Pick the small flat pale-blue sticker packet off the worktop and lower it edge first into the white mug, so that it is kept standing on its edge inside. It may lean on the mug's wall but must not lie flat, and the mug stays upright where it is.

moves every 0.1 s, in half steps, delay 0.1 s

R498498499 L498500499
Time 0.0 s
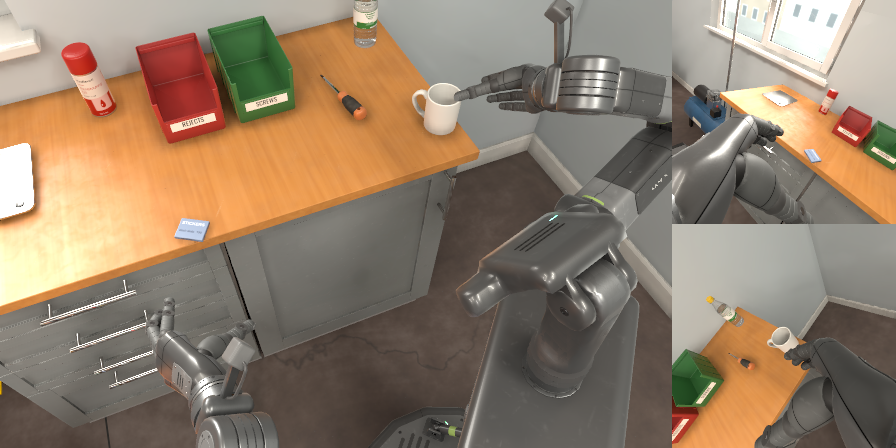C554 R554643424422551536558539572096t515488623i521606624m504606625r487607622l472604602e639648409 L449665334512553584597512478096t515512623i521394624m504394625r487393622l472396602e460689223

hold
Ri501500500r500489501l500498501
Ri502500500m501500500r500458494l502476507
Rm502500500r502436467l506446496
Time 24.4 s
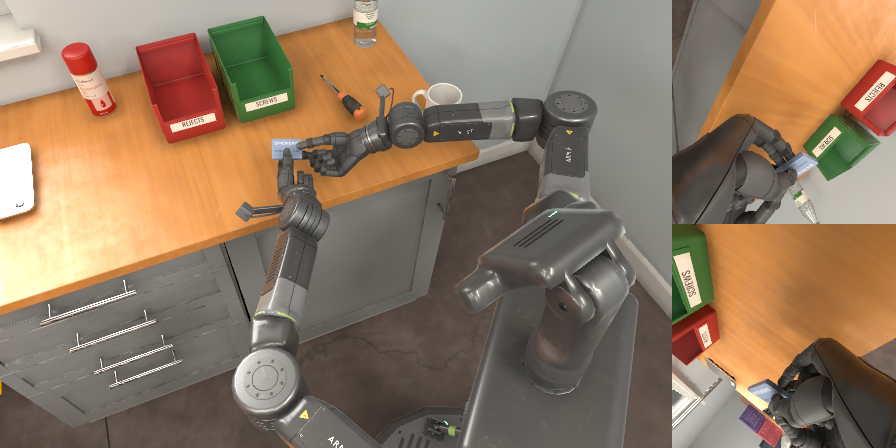C554 R477696444402483487481597515003t515535624i515561625m506544574r490540566l479539559e605675436 L469696439494481598517403482004t516463624i523443625m507444625r490458558l478459552e471678311

Rt500505500i501496500
Rt500506500i501495500
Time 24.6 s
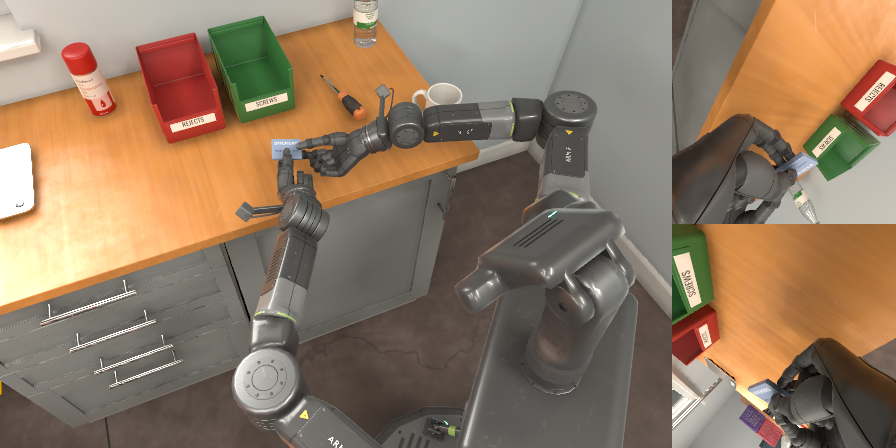C554 R477696444402483487481597515000t515537625i516559626m506544574r490540566l479539559e605675436 L469696439494481598517403482004t516463624i523443625m507444625r490458558l478459552e471679311

Rt500506500i501495500
Rt500503499i500498499
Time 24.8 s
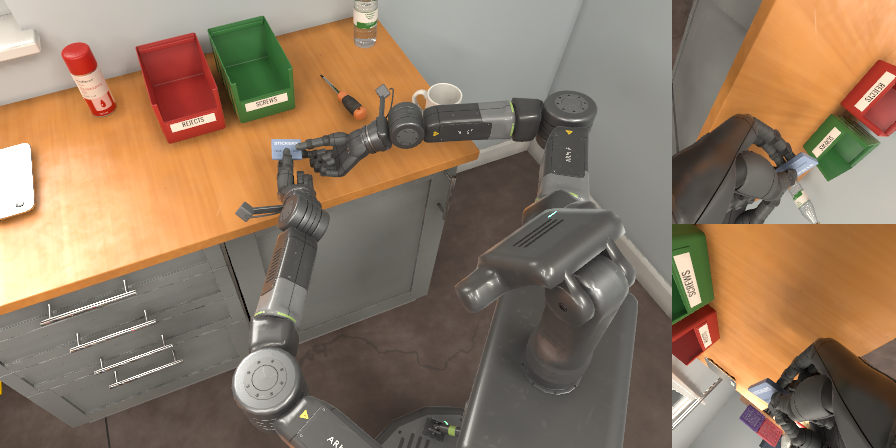C554 R477696444402483487481597515000t515538625i516558626m506544574r490540566l479539559e605675436 L469696439494481598517403482004t516463624i523443625m507444625r490458558l478459552e471679311

Rt500507497i500494497m500500498r500500498l500500499 Lt500493498
Rt501508497i501493497m500500497r500500497l500500497 L502496497
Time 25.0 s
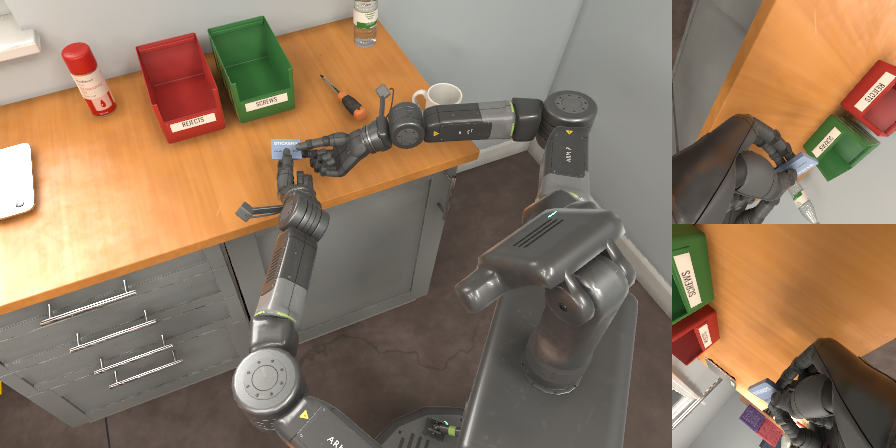C554 R477696444402483487481597515000t515538625i516558625m506544574r490540566l479539559e605675436 L469696439494481598517403482004t516463624i523443625m507444625r490458558l478459552e471679311

Rt501509497i501491498
Ri501492498m500500497r500500497
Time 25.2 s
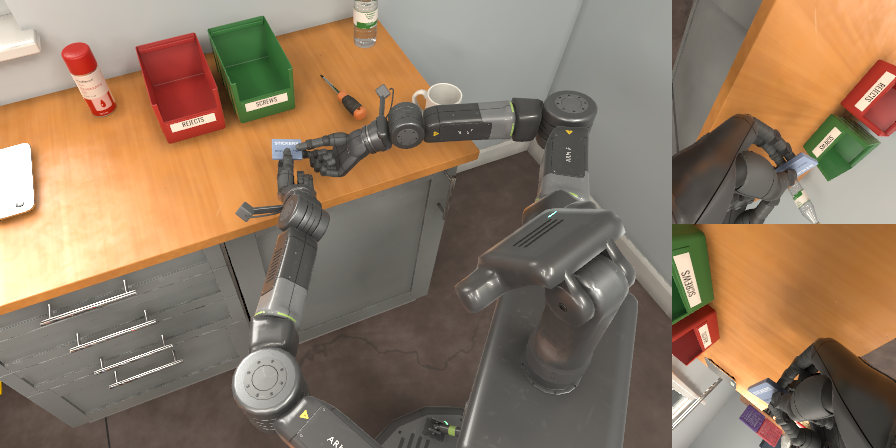C554 R477696444402483487481597515000t515539625i516558625m506544572r490540563l478539557e605675436 L469696439494481598517403482004t515463624i523443625m507444625r490458558l478459552e471679311

Rm500500497r500500497l501501498
Rm500500497l501501498
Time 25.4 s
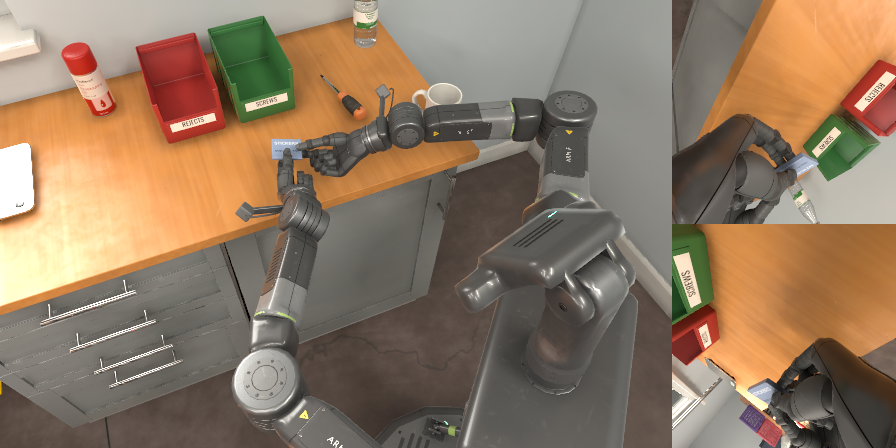C554 R477696444402483487481597515000t515539625i516557626m506544570r490540562l479540556e605675436 L469696439494481598517403482004t515463624i523443625m507444625r490458558l478459552e471678311

Rm500500497r500500497l501501498
Rm500500497r500501498l500500498 Lt500497499i500501500m500502499
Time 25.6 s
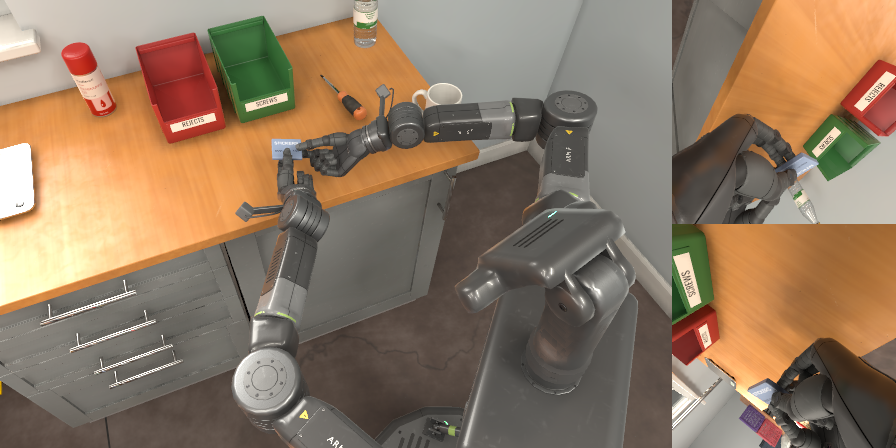C554 R477696444402483487481597515000t515539625i516557626m506544569r490540560l479540555e605675436 L469696439494481598517403482004t515463624i523443625m507444625r490458558l478459552e471678311

Lt501500500i500501500m500501500
Rm500500497r500501498l500501498 Lt500501500i500499500m500499500
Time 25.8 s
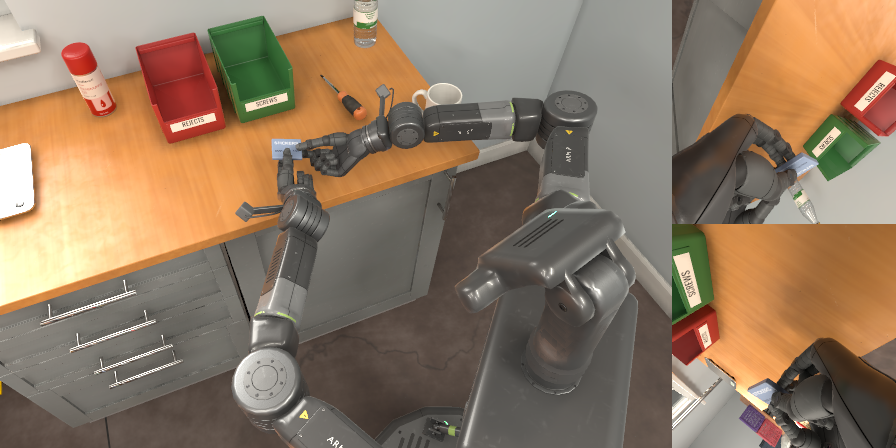C554 R477696444402483487481597515000t515539625i516557626m506544567r490541559l479540554e605675436 L469696439494481598517403482005t515463624i524443625m507443626r490458558l478459552e471678311

Lt500502500i500498500m500498500
Lt500502500i500497500m500497500
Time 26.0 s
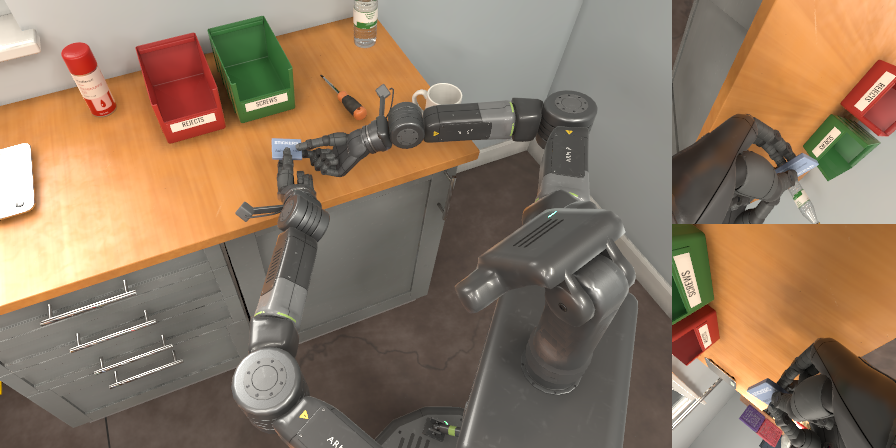C554 R477696444402483487481597515000t515539625i516557626m506544565r490541558l479541552e605675436 L469696439494481598517403482007t515465624i524442625m507442626r490458558l478459552e471678311

Rr499502499 Lt500503500i500497500m500497500
Lt500503500i500497500m500496500r500500502l500500502
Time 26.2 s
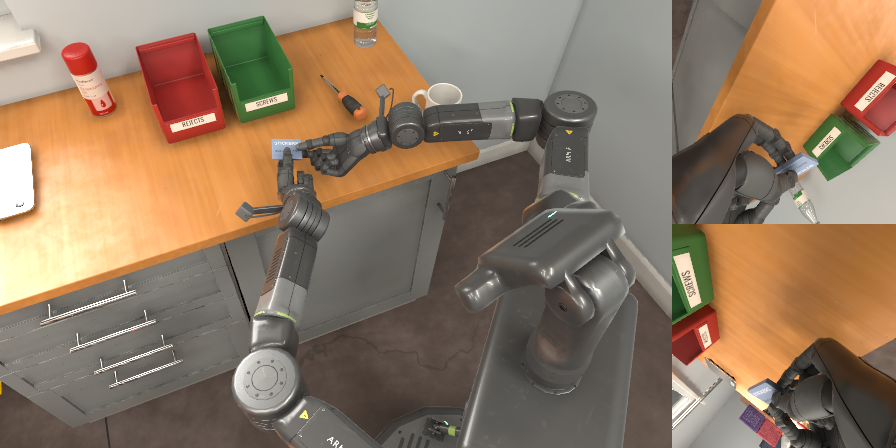C554 R477696444402483487481597515000t515539625i516557626m506544565r490541558l479541552e605675436 L469696439494481598517403482010t515466624i524440625m507440626r490458558l478459552e471678311

Lr500500503
Lt500502500r500501504l501501505
